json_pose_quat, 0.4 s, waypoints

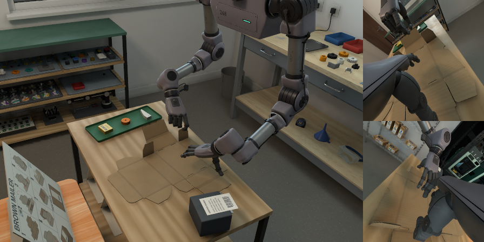R 276 -76 883, 8 8 -99, 30 95 10, 30, tips 15 16 108, 24 77 110, 5 44 74, -11 40 66, -27 37 59. L 298 125 816, 1 -2 -100, -12 99 -2, 96, tips 15 34 109, 29 -130 106, 5 -132 106, -19 -132 103, -45 -124 82. Base. Camera 1105 878 1742, -56 -63 -54, -77 64 4
{"right": {"position": [0.276, -0.076, 0.883], "rotation": [0.036, 0.155, 0.986, 0.047], "gripper": 0.030, "thumb": [0.015, 0.016, 0.108], "index": [0.024, 0.077, 0.110], "middle": [0.005, 0.044, 0.074], "ring": [-0.011, 0.040, 0.066], "little": [-0.027, 0.037, 0.059]}, "left": {"position": [0.298, 0.125, 0.816], "rotation": [0.004, -0.058, 0.998, -0.010], "gripper": 0.096, "thumb": [0.015, 0.034, 0.109], "index": [0.029, -0.130, 0.106], "middle": [0.005, -0.132, 0.106], "ring": [-0.019, -0.132, 0.103], "little": [-0.045, -0.124, 0.082]}, "base": [0.000, 0.000, 0.000]}

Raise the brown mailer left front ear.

{"right": {"position": [0.324, -0.045, 0.897], "rotation": [0.074, 0.031, 0.997, 0.017], "gripper": 0.029, "thumb": [0.015, 0.016, 0.109], "index": [0.023, 0.077, 0.110], "middle": [0.005, 0.043, 0.073], "little": [-0.027, 0.038, 0.059]}, "left": {"position": [0.253, 0.157, 0.850], "rotation": [0.012, -0.200, 0.978, -0.061], "thumb": [0.015, 0.038, 0.106], "index": [0.029, -0.131, 0.106], "ring": [-0.019, -0.133, 0.102], "little": [-0.044, -0.125, 0.082]}}
